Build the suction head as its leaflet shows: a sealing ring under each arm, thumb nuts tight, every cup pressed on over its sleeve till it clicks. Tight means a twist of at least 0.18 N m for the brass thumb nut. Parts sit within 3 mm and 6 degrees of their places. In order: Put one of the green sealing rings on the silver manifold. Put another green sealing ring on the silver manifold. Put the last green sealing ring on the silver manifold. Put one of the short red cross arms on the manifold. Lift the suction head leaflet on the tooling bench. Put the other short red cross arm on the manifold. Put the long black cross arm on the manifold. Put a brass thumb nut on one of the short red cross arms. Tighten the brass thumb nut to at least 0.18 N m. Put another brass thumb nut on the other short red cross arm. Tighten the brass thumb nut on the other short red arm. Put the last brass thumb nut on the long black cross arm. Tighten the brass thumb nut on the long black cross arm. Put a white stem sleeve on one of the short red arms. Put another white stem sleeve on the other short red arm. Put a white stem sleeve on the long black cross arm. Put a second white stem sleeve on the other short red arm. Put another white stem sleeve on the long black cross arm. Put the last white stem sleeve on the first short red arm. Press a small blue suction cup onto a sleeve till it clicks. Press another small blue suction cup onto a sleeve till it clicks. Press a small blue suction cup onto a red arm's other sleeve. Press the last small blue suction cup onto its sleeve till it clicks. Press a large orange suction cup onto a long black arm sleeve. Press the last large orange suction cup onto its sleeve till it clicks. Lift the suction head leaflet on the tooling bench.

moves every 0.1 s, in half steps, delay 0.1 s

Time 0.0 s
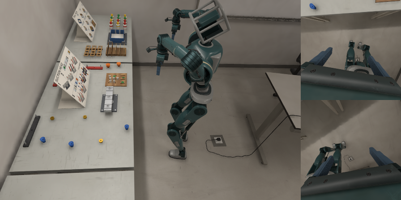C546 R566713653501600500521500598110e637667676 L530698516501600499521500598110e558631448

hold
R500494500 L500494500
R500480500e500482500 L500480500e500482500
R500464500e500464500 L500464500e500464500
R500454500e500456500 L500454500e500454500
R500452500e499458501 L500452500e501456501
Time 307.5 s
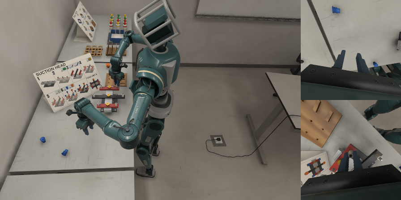C546 R455753531500600500583500445014e473690604 L430734413501600500537499593034e489673367

R500512500
R500510500
R500510500
R500512500
R500512500
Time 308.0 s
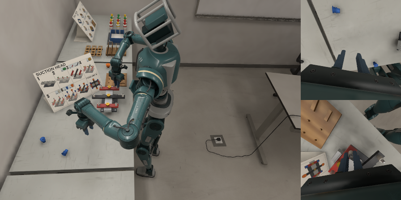C546 R455756531500600500583500445014e474692604 L430734413501600500537499593034e489673367

R500510500
R500506500
hold
R500500500
hold
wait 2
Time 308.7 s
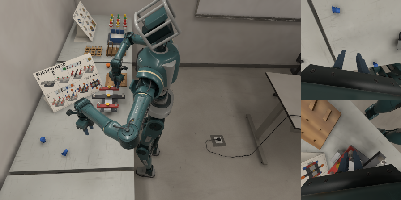C546 R455758531500600500583500445014e474692603 L430734413501600500537499593034e489673367

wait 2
R500500500500500500511 L493506496500498500500
R500498500 L484512493500494500500
R500490500 L472520489500484497500
R500478500 L465528484499472496506
R501460504 L460532483499456493500
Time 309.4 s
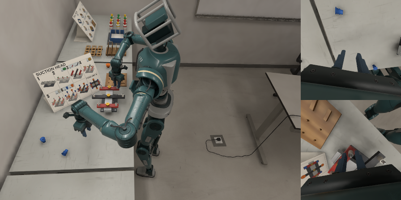C546 R455757531500600500583500445025e474692604 L426737411502600500529499596034e487672367

R503448514 L459532482499444493500
R510448541 L456532482500436492500
R518454572 L458534483501432490500
R524466598 L456534484501432490500
R528476613 L456532484503434492500
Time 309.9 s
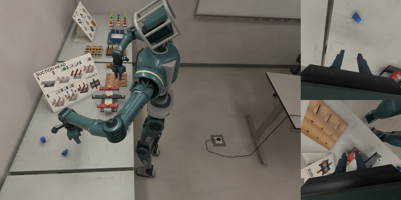C546 R457744542499600500583501444025e480685612 L415747406510599503474499596040e474670371

R529480617 L455532483504434493500e459496524
R528480619 L453534484507432493500e459498524
R528480619 L451534484507432493500
R529482620 L453534484507432493500
R529482620 L455532486507436496500
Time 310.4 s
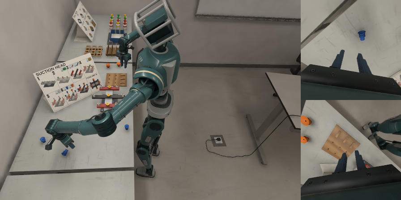C546 R464739571499600500583500444025e512677629 L403755402513598515426500567040e463670378

R529482617 L456532484507444499500
R527482612 L458534486506458500500
R524484603 L460534486506470500500
R520490585 L472528491503484500500
R515496567 L484520493
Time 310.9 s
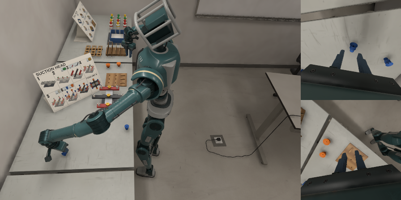C546 R472734604500600500583500444025e540672631 L391765398506596526403500525040e454675384

R511502545 L494510497
R507504527 L499504499
R503504511
hold
hold
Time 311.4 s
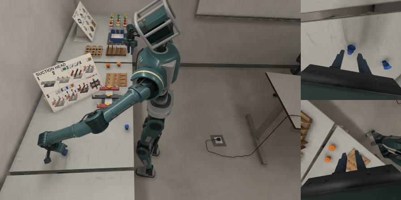C546 R474734613500600500583500444025e547670630 L390767397506596526403500524040e452678387

hold
L501512501
L501524504500502500500
L501534510
L501536510500502500500
L504534507
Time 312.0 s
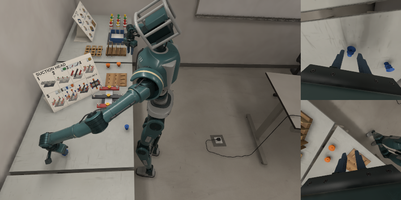C546 R474734613500600500583500444025e547671630 L390771398506596526403500525040e451680388

L503526506
L500518503
L500512503500500500475
L500506503
hold
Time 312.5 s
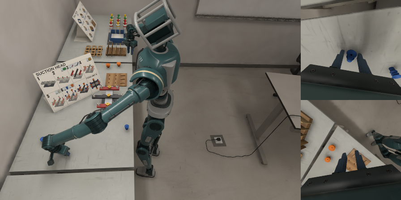C546 R474734613500600500583500444025e547671630 L390777400507596526403500526040e450684390

hold
L500500500
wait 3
L500500500500500500490
hold
hold
L500492500
L500480503497498500500
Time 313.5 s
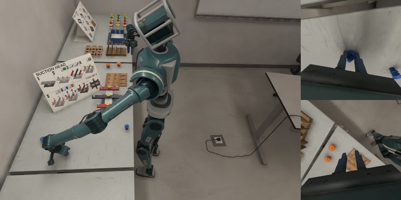C546 R474734613500600500583500444025e547671630 L390778400507596525403500526023e450684390

L506462514496492501500e511460480
L513454530490484501500
L520456545482470501500
L524464558476454501500
L525470557470444501500
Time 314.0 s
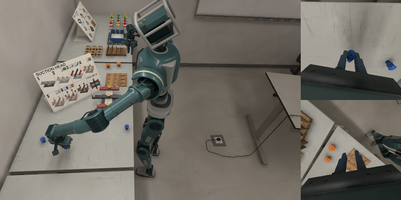C546 R474734613500600500583500444025e547670630 L393768407502599516400500509023e453674385

L527476552466438497500e490478510
L525480551466436491500e476504521
L528482551466436489500e469518528
L530482552469436486500e460516540
L532482552470436482500
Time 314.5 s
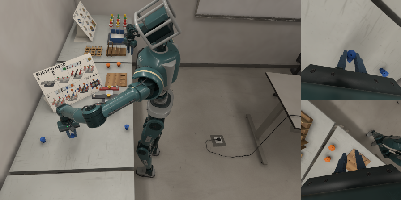C546 R474734613500600500583500444025e547670630 L401761421507599486411500455023e450670388

L534478554472436477500
L534478557476436476500
L535478558480438472500
L537478559483438469500
L535476564485438467500
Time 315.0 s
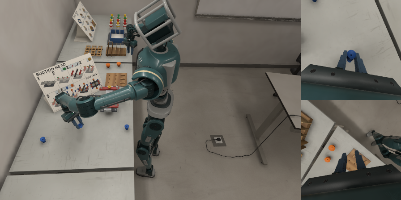C546 R474734613500600500583500444025e547670630 L410756436541589478451500413023e439672403

L535476564489438466500
L534476565494438466500
L532476567499438465500
L530476569501438465500e499520507
L528476571506438466500e504518493
